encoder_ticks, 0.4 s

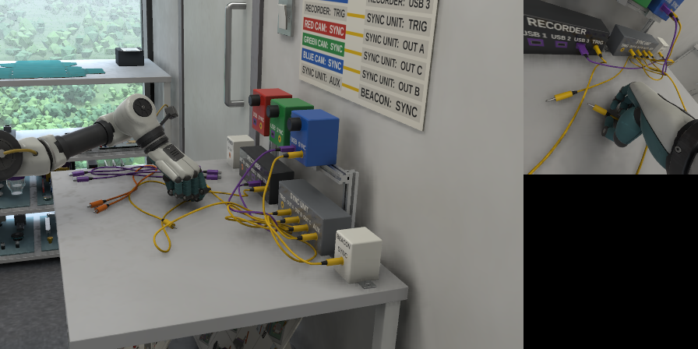R joints 11 21 88 -14 -84 83, 453 -466 4, 14 3 -99, 16 -99 -1, 7, tips 18 31 106, 18 63 108, 7 43 74, -10 40 66, -21 39 59. Torso joints 359. Base. Camera -461 -1366 494, 76 57 -31, 61 -79 3
2170,2292,3052,1891,1093,2988,7,18,31,106,18,63,108,7,43,74,-10,40,66,-21,39,59,359,0,0,2048

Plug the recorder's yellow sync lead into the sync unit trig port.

2167,2286,3032,1883,1115,2995,7,18,31,106,18,63,108,6,43,74,-10,41,66,-21,39,59,359,0,0,2048
